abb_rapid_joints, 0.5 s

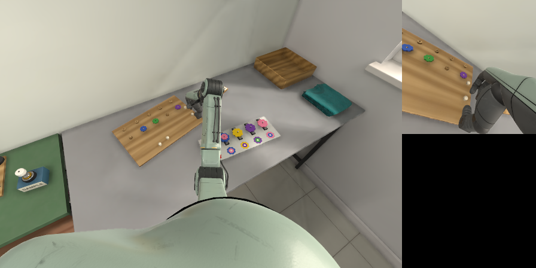R joints -22 32 87 19 -87 -26, 657 320 60, -3 0 -100, 60 80 -2, 20, tips 22 29 129, 23 84 130, 8 53 89, -13 49 79. Torso joints 570. Base. Head 24 54. Camera 97 30 741, 54 24 -81, 41 -91 0
MoveAbsJ [-21.8,32.1,86.7,18.7,-87.4,-26.2], vmax, fine, tool0;
g_MoveTo 20.3;
Set_thumb [22.0,29.1,128.9];
Set_index [22.6,84.1,130.2];
Set_middle [8.1,52.9,89.4];
Set_ring [-13.3,48.7,79.4];
Set_torso [569.9];
Set_base [0.0,0.0,0.0];
Set_head [24.1,54.1];

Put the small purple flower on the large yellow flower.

MoveAbsJ [-30.7,38.3,72.4,7.6,-74.6,-11.8], vmax, fine, tool0;
g_MoveTo 20.2;
Set_thumb [22.1,29.2,128.9];
Set_index [22.6,83.6,130.6];
Set_middle [8.1,52.9,88.9];
Set_ring [-13.3,48.9,79.1];
